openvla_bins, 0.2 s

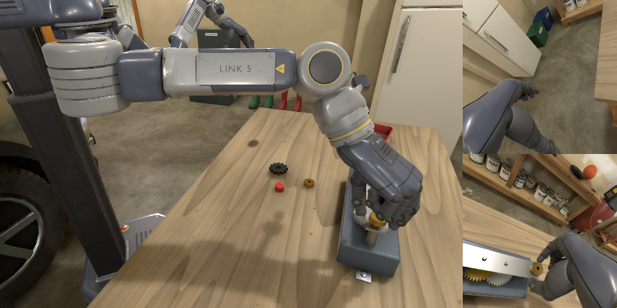R 224 94 420, 6 85 53, 75 30 -58, 19, tips 15 24 124, 15 71 125, 6 45 68, -10 41 59, -22 40 54. L 25 -388 1066, 5 84 54, -95 21 -25, 96, tips 15 12 123, 21 -106 124, 4 -106 125, -13 -107 122, -28 -104 102. Base. Camera 429, -5 -84 -53

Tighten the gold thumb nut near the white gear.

124 126 132 128 128 128 72 128 126 128 128 130 128 128 127 130 128 127 131 128 127 130 128 128 128 128 128 128 255 128 128 128 128 128 128 128 128 128 128 128 128 128 128 128 128 128 128
